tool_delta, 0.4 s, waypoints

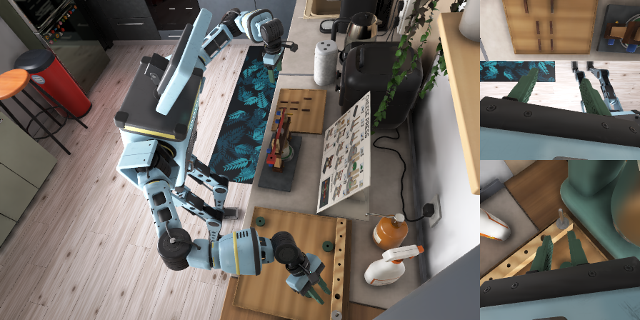R 81 1003 183, 48 73 -49, -67 -6 -74, 26. L 9 873 1057, 0 100 0, -45 0 -90, 70. Base. Camera 2028, -14 81 57, 99 17 0

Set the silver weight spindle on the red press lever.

R515506523496504511500 L500500500500500500500 B500500500
